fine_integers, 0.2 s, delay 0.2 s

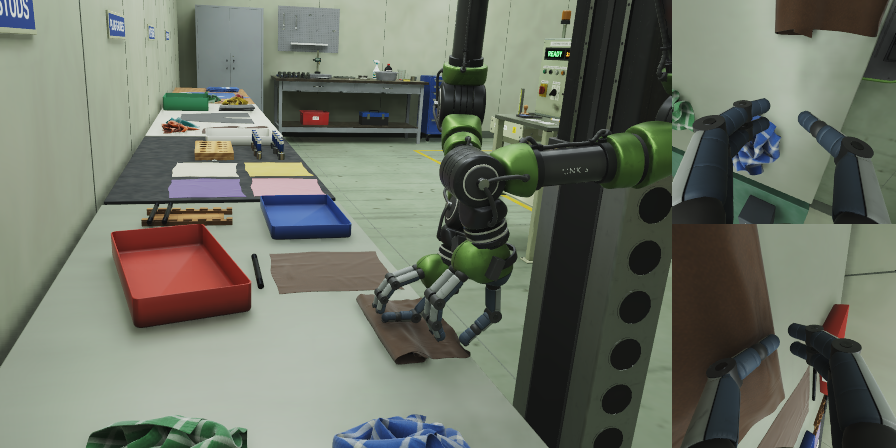R 294 -8 860, 84 0 -55, 55 0 84, 10, tips 0 -14 145, 12 13 147, -12 14 147. L 259 205 922, 32 0 -95, -95 0 -32, 31, tips 0 24 146, 12 -23 146, -12 -23 146. Base. Camera 609 937 1316, -21 -93 -29, -98 21 4
29427,-819,85981,16263,16194,8748,973,0,-1352,14538,1151,1301,14663,-1151,1361,14665,25932,20514,92233,-20438,20520,-3344,3068,0,2444,14559,1151,-2335,14636,-1152,-2332,14639,0,0,0

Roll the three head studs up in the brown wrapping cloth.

30946,-851,85881,16246,16177,8753,1360,0,-1686,14637,1152,1304,14624,-1151,1395,14630,25911,20519,92228,-20465,20545,-3309,3077,0,2527,14525,1152,-2333,14638,-1151,-2329,14645,-3,15,0
